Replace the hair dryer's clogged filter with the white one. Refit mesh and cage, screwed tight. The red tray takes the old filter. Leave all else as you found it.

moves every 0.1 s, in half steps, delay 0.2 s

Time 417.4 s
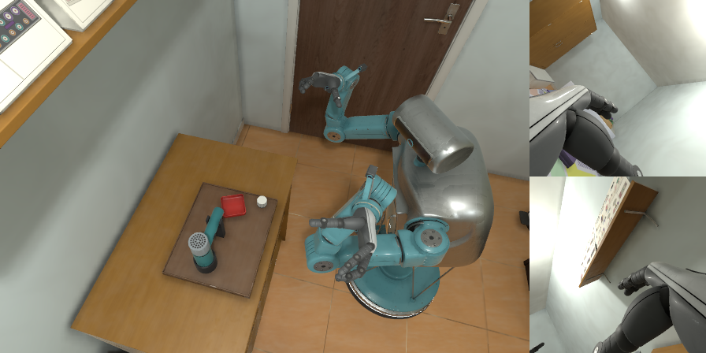C555 R541673447488488401410459516096t515488623i521606624m504606625e573762497 L530655320408483466464510593096t515512623i521394624m504394625e540734348

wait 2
R500502500 L500496500
L502494500e503496516
L502490500e505496524
R500500500 L502488500e507494522
Re514500495 L500486498e507492516
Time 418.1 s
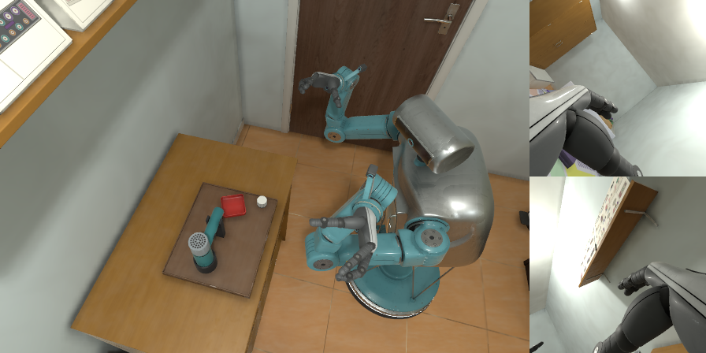C555 R541673447488488401410459516096t515488623i521606624m504606625e574762497 L530653320408483466464510593096t515512623i521394624m504394625e540733351

Re516500495 L500484500e509488516
Re520498495 L500480500e511486514
Re524498495 L502478500e511484514
Re526498495 L502476500e513482514
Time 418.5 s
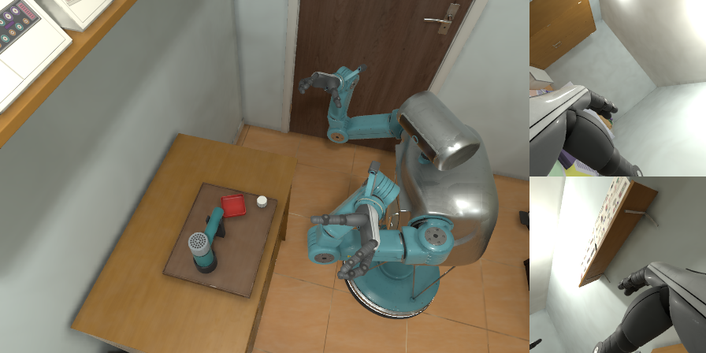C555 R541673447488488401410459516096t515488623i521606624m504606625e577762496 L530650319408483466464510593096t515512623i521394624m504394625e542730354

Re528498493 L500474500e513480514
R500502500e530496493 L500472500e515478513
Re532494491 L500468500e517474513
Re536492491 L500466500e516472511
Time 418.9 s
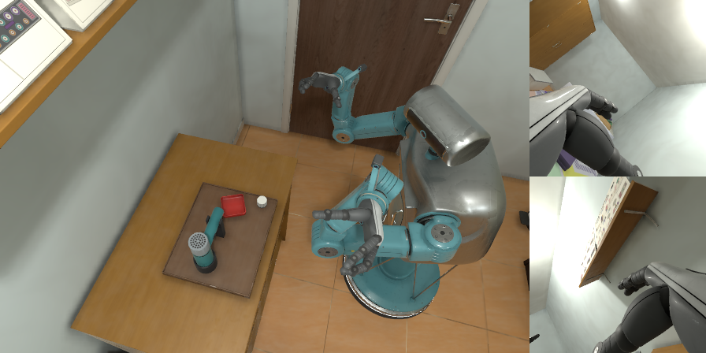C555 R541673447488488401410459516096t515488623i521606624m504606625e583762495 L530644319408483466464510593096t515512623i521394624m504394625e545725357

Re538490491 L500466500e518472511
Re538488491 L502464500500500502500e518470511
Re540488491 L500462502e518466511
Re542484490 L500460500e518464511
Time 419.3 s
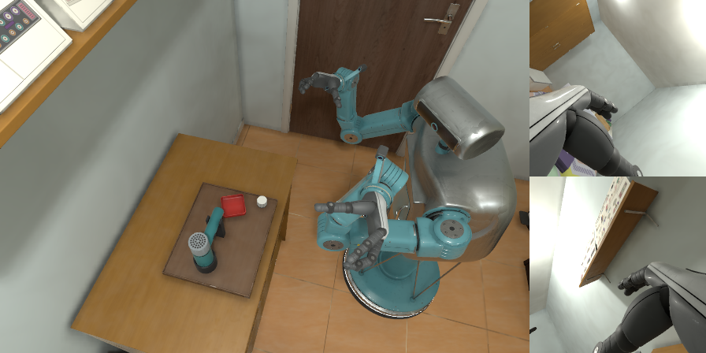C555 R541673447488488401410459516096t515488623i521606624m504606625e589760493 L531637319408482466464510593096t515512623i521394624m504394625e547721359

Re542482490 L500458500e518462509
Re542482490 L500456500e518460509
Re540480489 L498456500e518458509
Re540478489 L500456500e518458509
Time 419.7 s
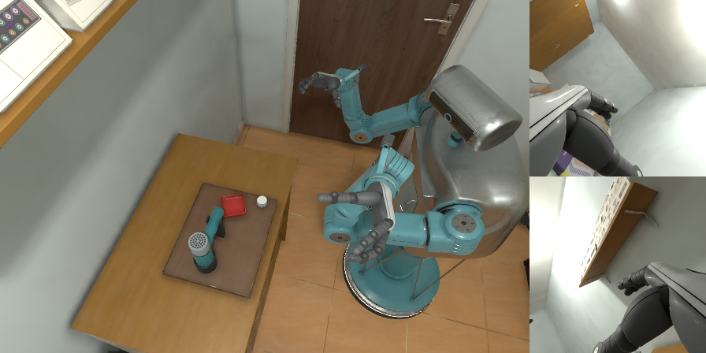C555 R541673447488488401410459516096t515488623i521606624m504606625e600756490 L531627319408482466464510593096t515512623i521394624m504394625e552711362

Re540476489 L502454500e516456509
Re538474491 L500454500e516454509
Re536474491 L498454500e516454509
Re534474489 L498456500e516456507
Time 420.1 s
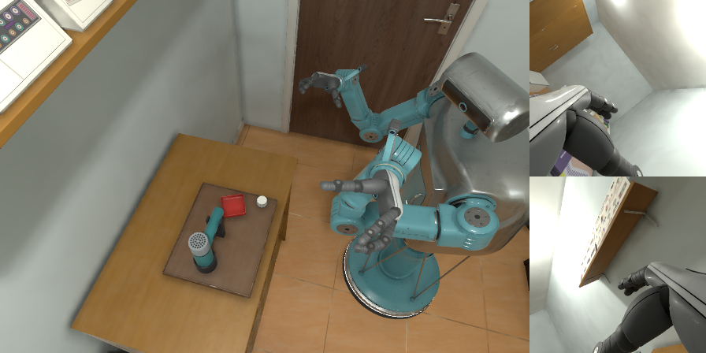C555 R541673447488488401410459516096t515488623i521606624m504606625e608751488 L531617319408482466464510593096t515512623i521394624m504394625e556701364

Re532472489 L500456500e514456507
Re532472489 L500458500e514460505
Re530470489 L500460500e514460505
Re530470489 L500460500e514458505
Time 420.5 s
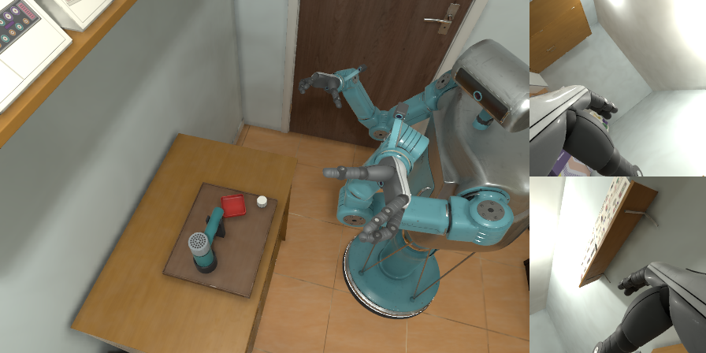C555 R541674447488488401410459516096t515488623i521606624m504606625e614747486 L531609319408482466464510593096t515512623i521394624m504394625e558694365

Re528468489 L500460500e514460505
Re528468487 L498460502e514460505
Re526466487 L498458502e514458505
Re524466487 L500456500e512456506
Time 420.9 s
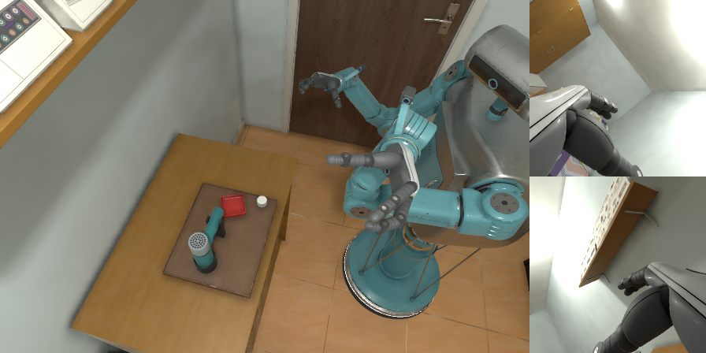C555 R541673447488488401410459516096t515488623i521606624m504606625e621738483 L530599319408482466464510593096t515512623i521394624m504394625e562683367

Re522466487 L500458500e512456506
Re522466487 L500462500e512460506
Re520464487 L498462500e512460506
R500498500e520464489 L498462500e512460506
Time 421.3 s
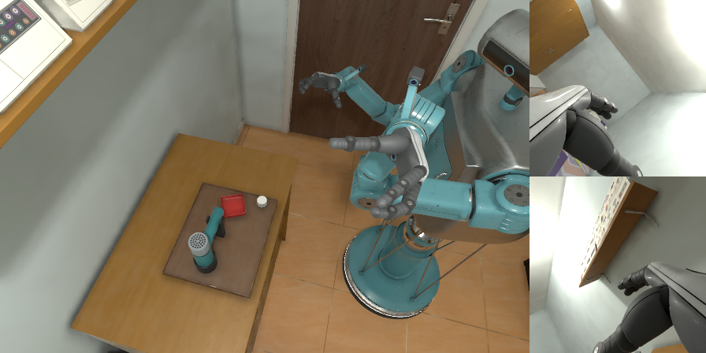C555 R541674447488488401410459516096t515488623i521606624m504606625e626731480 L530590319408482466463510593096t515512623i521394624m504394625e565674368

Re518464489 L500462500e512460506
Re516464487 L500464500500500498500e510462506
Re516464487 L500466500e510464504
Re514462489 L500468500e510466504
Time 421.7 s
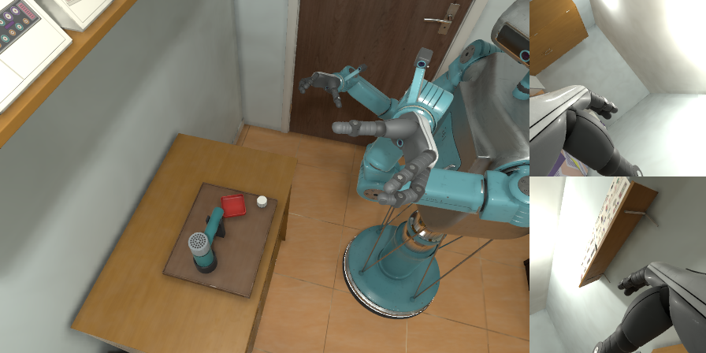C555 R541673447488488401410459516096t515488623i521606624m504606625e630723477 L530582320408482466464510593096t515512623i521394624m504394625e567666369

Re512468492 L500470500e510470506
Re508472494 L498472500e508472506
Re506476494 L498476500e506474506
Re506478494 L500476500e506476506
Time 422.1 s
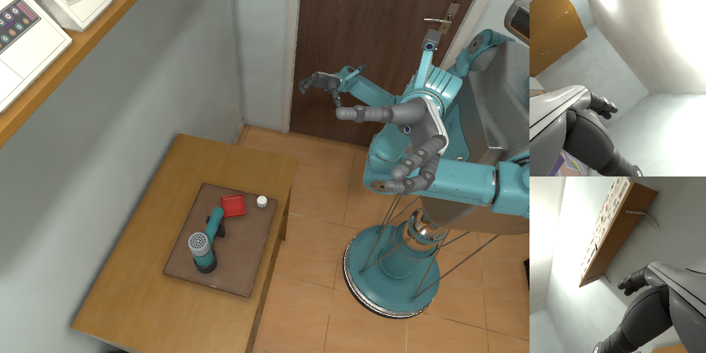C555 R541674447488488401410459516096t515488623i521606624m504606625e632718476 L530576319408483466464510593096t515512623i521394624m504394625e569661370

R500498500e504482496 L500478500e504478506
Re504484498 L500480500e504480504
Re504486498 L500484500e504484504
L500488500e504486506
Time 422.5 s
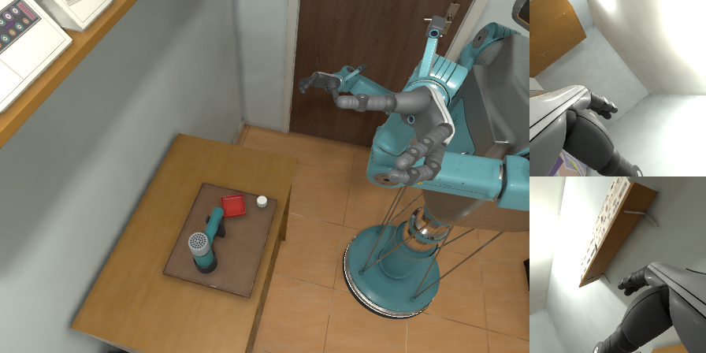C555 R541673447488488401410459516096t515488623i521606624m504606625e634712474 L530571319408483466464510593096t515512623i521394624m504394625e570654371

L500492500e504490506
L500492500e502492506
Le502494506
hold
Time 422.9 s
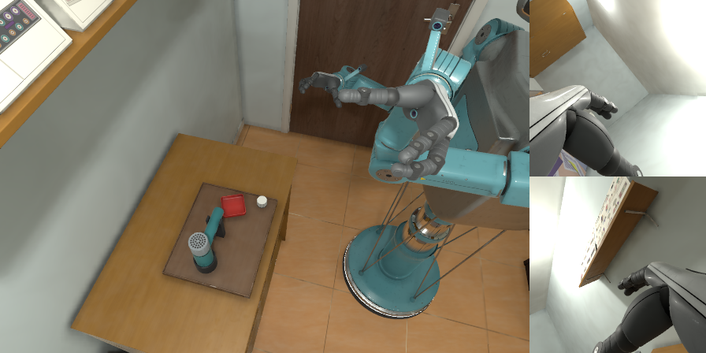C555 R541673447488488401410459516096t515488623i521606624m504606625e634710474 L530569319408483466464510593096t515512623i521394624m504394625e571652372

hold
hold
hold
B504502500
B512506501
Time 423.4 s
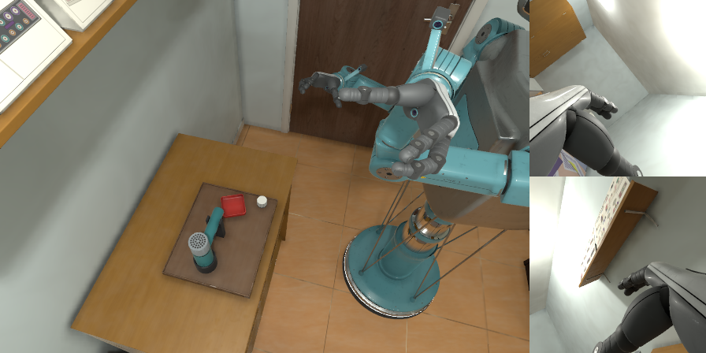C555 R541673447488488401410459516096t515488623i521606624m504606625e634710474 L530569319408483466464510593096t515512623i521394624m504394625e571652373

B522512502
B531517503
B539521503
B546525504
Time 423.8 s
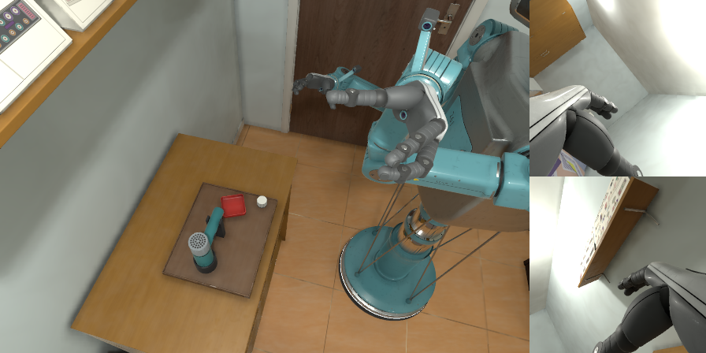C555 R531673443489488401410459515096t515488623i521606624m504606625e624710470 L521569316408483465463510592096t515512623i521394624m504394625e562652369

B552528504
B555530505
L494502498 B557531505
B557531505
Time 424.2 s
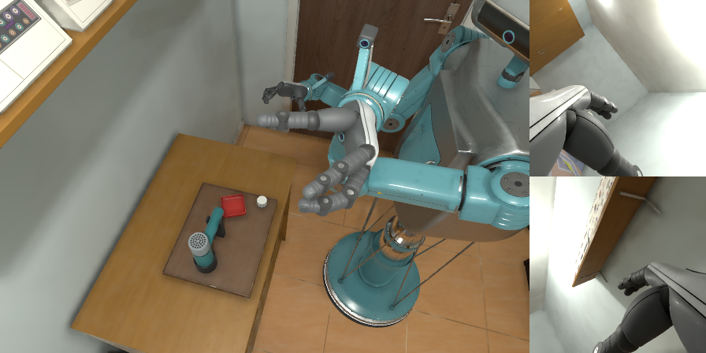C555 R507673433490488401410459514096t515488623i521606624m504606625e599710461 L498569305408483464462510592096t515512623i521394624m504394625e538652359

B555529504
B551527504
B546525504
B540522504
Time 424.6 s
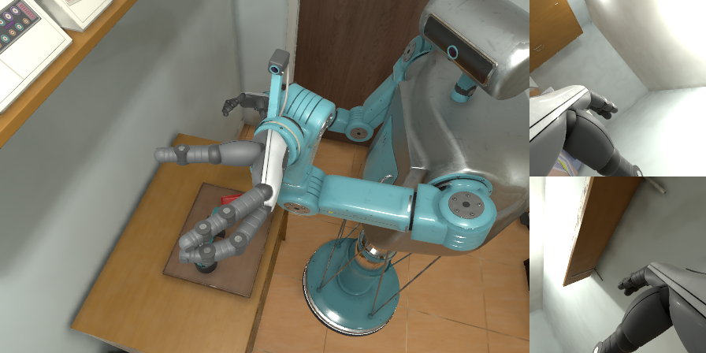C555 R482673423491489401410459513096t515488623i521606624m504606625e578710453 L475569295409483463461510591096t515512623i521394624m504394625e519652351

B533518503
B524513502
B514508501
hold
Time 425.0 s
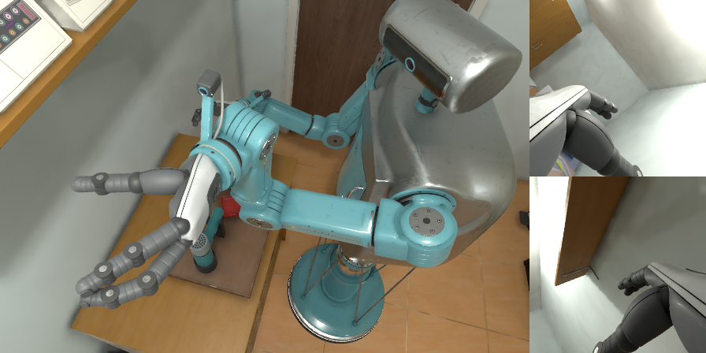C555 R464673414492489401410459512096t515488623i521606624m504606625e558710445 L458569286409483462460510591096t515512623i521394624m504394625e499652342

hold
hold
hold
hold
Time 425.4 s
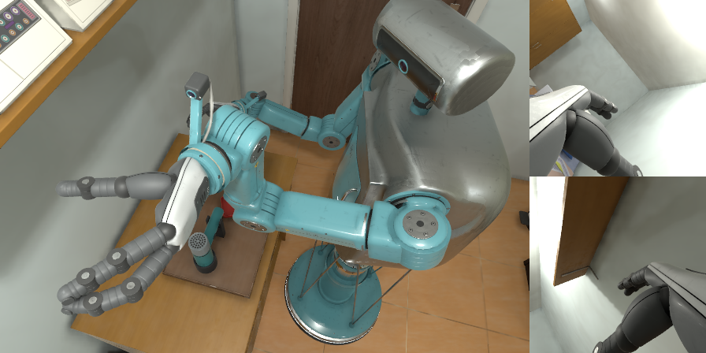C555 R463673413492488401410459512096t515488623i521606624m504606625e554710444 L457568286409483462460510591096t515512623i521394624m504394625e496652340

hold
hold
hold
hold
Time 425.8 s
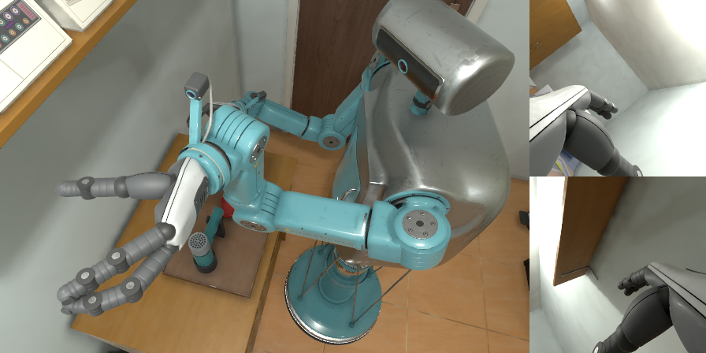C555 R462673413492488401410459512096t515488623i521606624m504606625e554710444 L457569285409483462460510591096t515512623i521394624m504394625e496652340

L500502500
R500502502506500502500 L500512506494504492500e500516488
R500506504512498506500e497496528 L503528514487510484500e499534472
R498514506520496509500e492490548 L503552524479518473500e500556448
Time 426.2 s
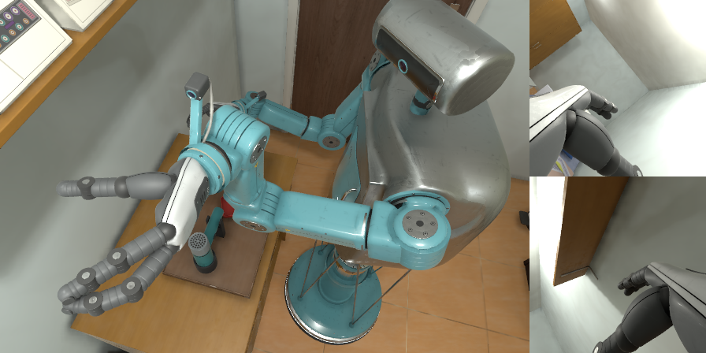C555 R462673413492490401410458511096t515488623i521606624m504606625e554710444 L456570286408484463461512591096t515512623i521394624m504394625e496653340

R496518508528496511500e490486560 L501572534469526461500e503570426
R498520510534496513500e488480562 L501584540460532453500e511570406
R498522510537494515500e486480551 L502588542456534452500e516562391
R498522508537494515500 L502590544452534452500e524550387
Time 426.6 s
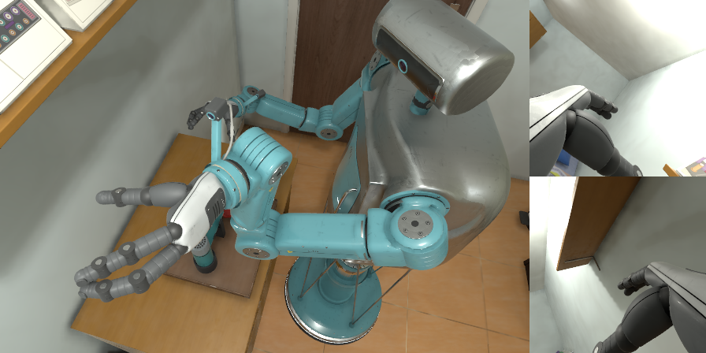C555 R462677415495506400413451502096t515488623i521606624m504606625e553708453 L457582292402499478479535591096t515512623i521394624m504394625e496663330

R498522508537494515500 L500592546450534450500e527544417
R498520508537494515500 L500592546448536452500e528542455
R498522510539496515500 L500590546448538456500e529540465
R498524510539496515500 L498590546446540458500e530534459
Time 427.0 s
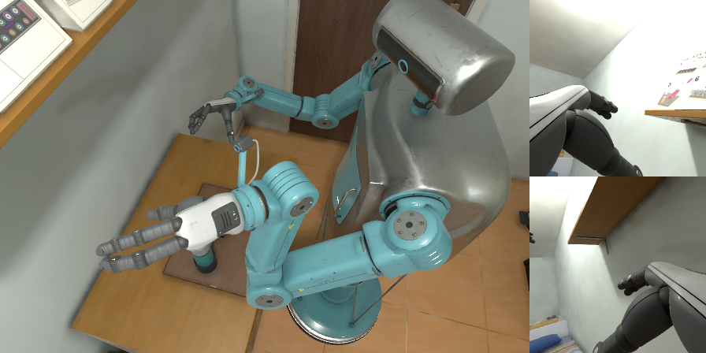C555 R462683417497535406420443481096t515488623i521606624m504606625e549703463 L457605304406534499523568569096t515512623i521394624m504394625e502677308

R500522508537494515500 L498590546446542458500e532526451
R500522506537494515500 L498590548447544462500e534520443
R498522506537496515500 L498590548447546464500e534518445
R498522506537494515500 L496592550447548466500
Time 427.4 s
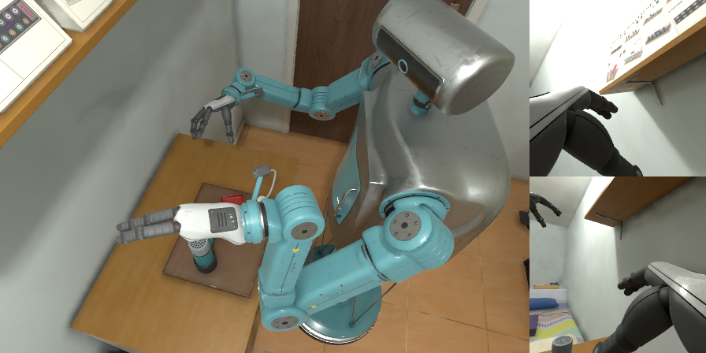C555 R461689419496556417426442465096t515488623i521606624m504606625e547700467 L457623313419558505557576533096t515512623i521394624m504394625e508683300

R500522508537494515500 L496590550447552468500
R500524506537494515500 L496592550449556470500
R500524506537496515500 L496592548453556472500
R500524506537496515500 L496594550457558476500
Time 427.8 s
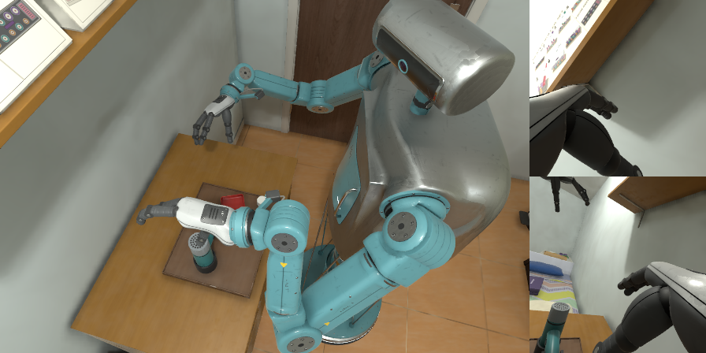C555 R461694421491576435434447447096t515488623i521606624m504606625e546697472 L457643323437578503576562479096t515512623i521394624m504394625e515687290

R500524506537494515500 L498594550459562477500
R500524504537494515500 L498594550463566479500e510504492
R500526504537496515500 L498594548467566481500e504504500
R500526506537496515500 L498594548473568483500e498502506
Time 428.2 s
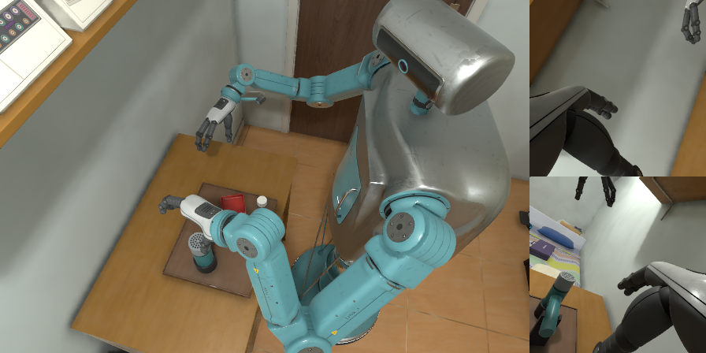C555 R461701423483590461443458429096t515488623i521606624m504606625e545694476 L457667335455589500560530426096t515512623i521394624m504394625e519688284

R500526506536494513500 L498594548477568483500e492500510
R500526504534494513500 L500590546483566485500e489500518
R500524504532496513500 L500584542490562488500e487500523
R502518502524496511500 L499562532494548492500e487500523
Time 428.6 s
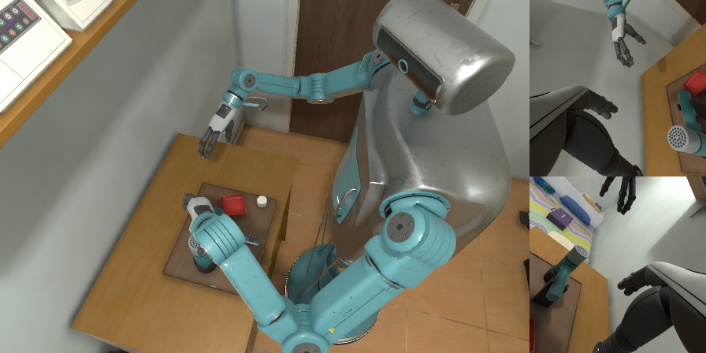C555 R460706425476595482449472419096t515488623i521606624m504606625e545693477 L457685344466594502524511404096t515512623i521394624m504394625e519688286

R502512502516498507500 L499540520496532494500
L500520510498516496500
R500502500502500500500
R500500500
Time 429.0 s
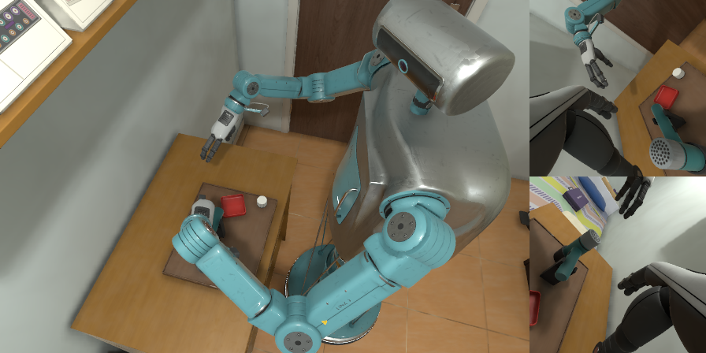C555 R460710426469595497452482414096t515488623i521606624m504606625e545692478 L458697351474596508494506400096t515512623i521394624m504394625e516688290

hold
L498500500t500498501i500502501m500503500
L496502500500504498500t500492501i500508501m500508500
L494506502498510496500t500495501i500506501m500501500
L488526506494518490500t500481504i500512503m500508501
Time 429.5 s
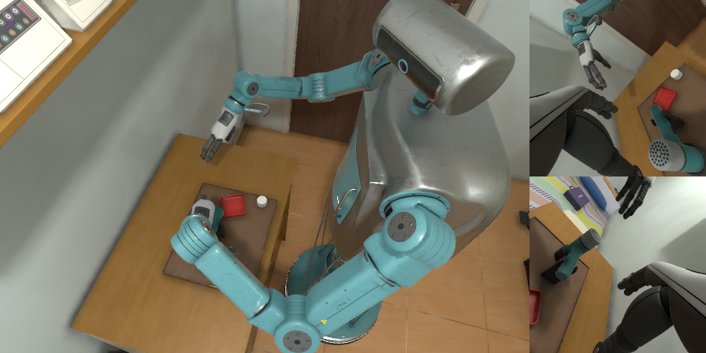C555 R460710427469595497452482414096t515488623i521606624m504606625e545692478 L457697351474596508493506400096t515511623i521395625m504395625e515687291

L480550509491524486500t500496500i500503500m500504500
L474572513489526482500
L474588513489526480500m500503499
L478590511489524480500t500498500i500501500m500503500
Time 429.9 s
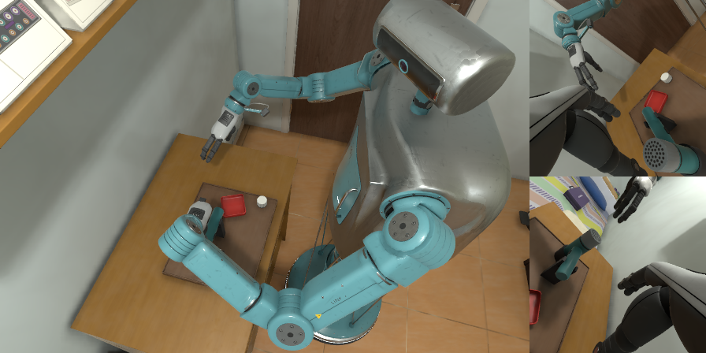C555 R460710427469595497452482414096t515488623i521606624m504606625e545692478 L455705352483598507479503402079t515498626i521406627m504403626e510684296

L482586509491522482500t500479501i500513501m500509500
L488576504494516488500t500501500i500500499m500500501
L494566502496508492500i500497499m500498500
L498546500
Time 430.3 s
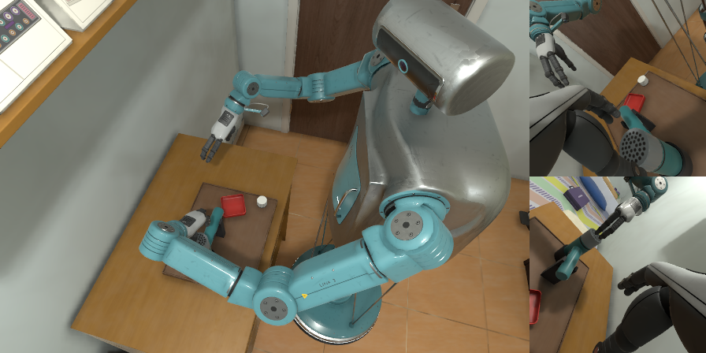C555 R460710427469595497452482414096t515488623i521606624m504606625e545692478 L451721354497600502464501407074t515496625i521408626m504407625e505681305

L500526500
L500512500
hold
hold
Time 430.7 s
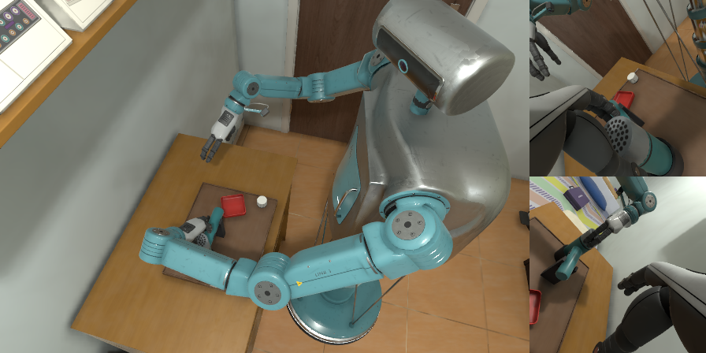C555 R460710426469595497452482414096t515488623i521606624m504606625e545692478 L451732354500600500460501408081t515501625i521405625m504405625e503679311

hold
Lt500496500i500506500m500505500
Lt500490500i500511500m500511500
Lt500489500i500512500m500512500
Lt500490500i500512500m500512500
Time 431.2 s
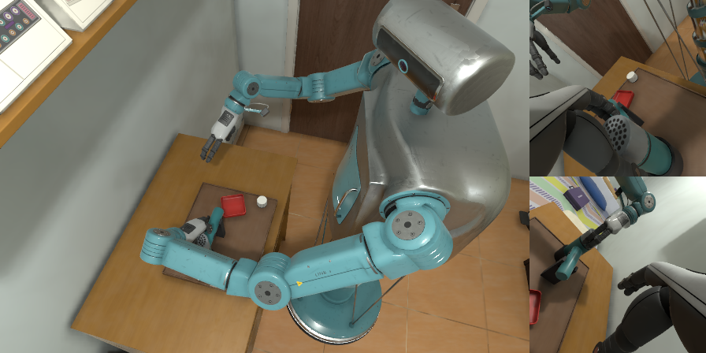C555 R460710427469595497452482414096t515488623i521606624m504606625e545692478 L451732354500600500460500408077t515500625i521408625m504407625e503680311

Lt500490500i500512500m500512500
Lt500491500i500512500m500512500
Lt500502500i500501500m500501500
Lt501485498i499508498m500503498
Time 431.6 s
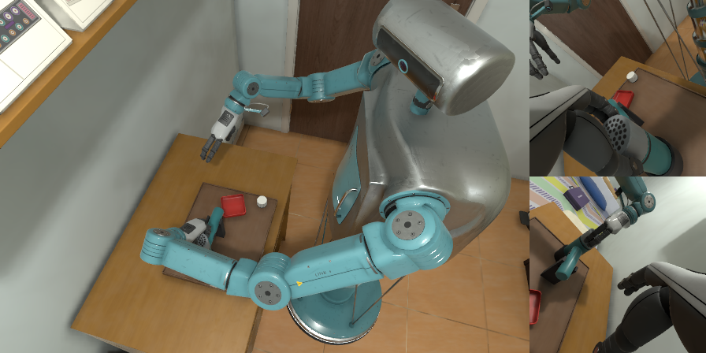C555 R460710427469595497452482414096t515488623i521606624m504606625e545692478 L451732354500600500460500408054t515489625i521420626m504420626e503680311

Lt502468493i499518496m500508497
Lt503457488i499527493m500513496
L500498500500492500500i499528493m501514496
L500498500500476500500t504458487i499531492m501518496
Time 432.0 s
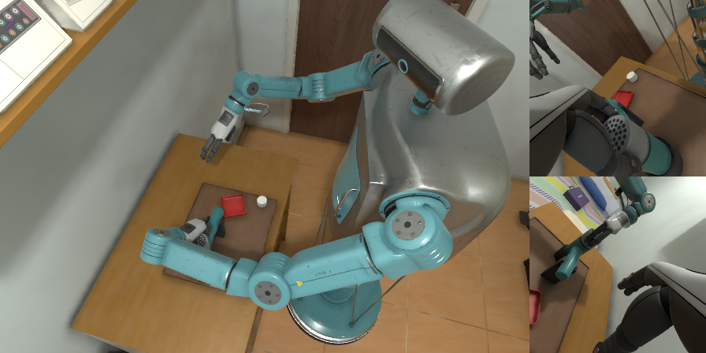C555 R460710427469595497452482414096t515488623i521606624m504606625e545692478 L451732354500600500460500408050t515486624i521421625m504421625e503680311

L498498502500452500500
L498500502500426500500m500518495
L500500500500410500500t509457486
L500500500500406500500
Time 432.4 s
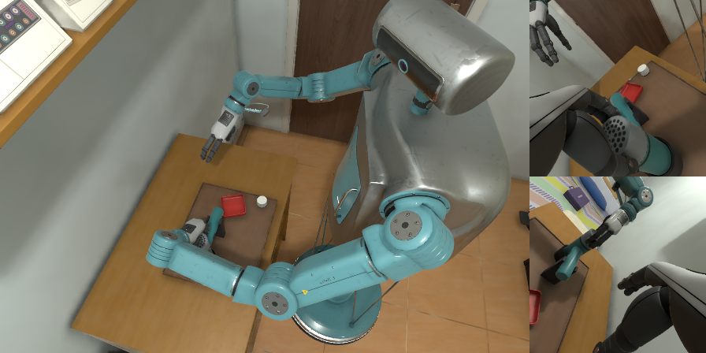C555 R460710427469595497452482414096t515488623i521606624m504606625e545692478 L451732355500600500492500400050t511487624i522423625m504422626e510687304

L498500502500404500500
L498500502500404500500e558548500
L500500502500404500500
L500500502500404500500
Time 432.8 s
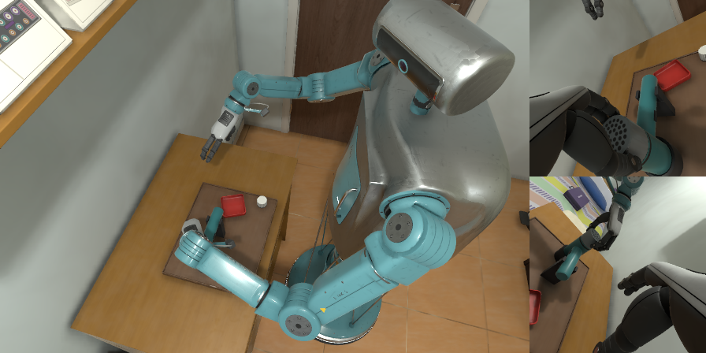C555 R460710427469595497452482414096t515488623i521606624m504606625e545692478 L450732355500600500558500419049t516487625i522422625m503422625e523698299

L500500502500404500500
L500500502500404500500e516518549
L498500502500404498500e489498532
L498500504500404498500e465482521
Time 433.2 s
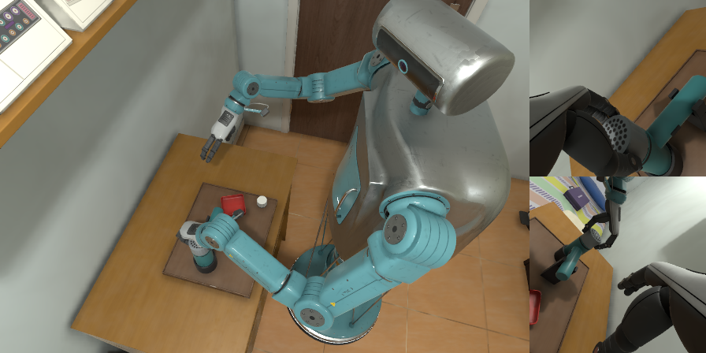C555 R460710427469595497452482414096t515488623i521606624m504606625e545692478 L450732355500600500597500476049t516487625i522422625m503423625e530705308

L498500502498404498500e453474530
L498500502498406500500
L498500502498418500500e477484569
L500500502498438498500
